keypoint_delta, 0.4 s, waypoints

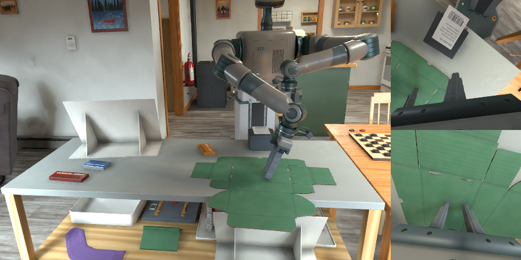R 262 563 1116, -34 94 4, -12 0 -99, 43. L 390 453 1339, 0 100 0, 80 0 60, 0. Base. Camera 1401, -1 32 95, 100 4 0

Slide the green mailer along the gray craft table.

R541503508502500505501500496 L500500500 B500500500
